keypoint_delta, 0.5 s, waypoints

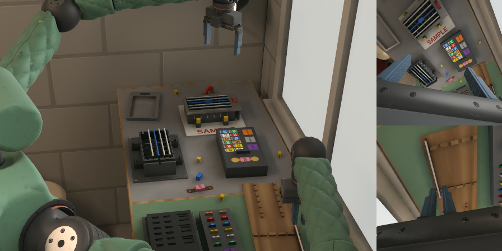R 299 1026 1161, 0 100 0, -100 0 -6, 13. L 114 786 1716, 0 100 0, 75 0 -66, 110. Base. Camera 1127, 0 54 84, 100 -1 0

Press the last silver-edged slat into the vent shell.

R511542491500500498500500498 L500501501 B500500500
